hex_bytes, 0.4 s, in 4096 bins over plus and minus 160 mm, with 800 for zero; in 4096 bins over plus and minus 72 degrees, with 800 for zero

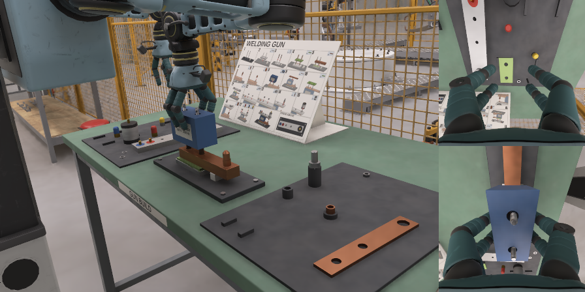R -87 254 926, 0 100 -1, -82 -1 -58, 49, tips 18 -32 131, 19 34 131, -19 34 131, -19 -32 131. L -184 217 1287, 0 100 0, -60 0 80, 50, tips 18 33 131, 19 -33 131, -19 -33 131, -19 33 131. Base. Camera 381, -3 33 94, 100 9 0

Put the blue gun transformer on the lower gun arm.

80A8058C8800800800B1D8008008008008008008008008008008008008008008008008008008D5800800800800800800800800800800800800800800800
